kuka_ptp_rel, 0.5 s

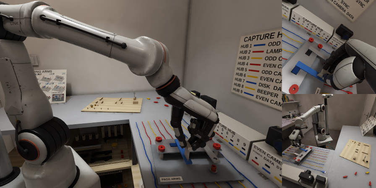R joints 57 -16 125 2 42 -30, 356 -361 118, 0 1 -100, 71 -71 -1, 8, tips 21 52 176, 33 81 178, 9 82 178, -15 61 79, -31 59 72. Torso joints 333. Base. Camera -17 -500 380, 71 65 -27, 67 -74 0

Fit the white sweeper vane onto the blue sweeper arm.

PTP_REL {A1 -0.05, A2 0.44, A3 1.16, A4 0.96, A5 -1.84, A6 -0.03}
GRIP(0.0)
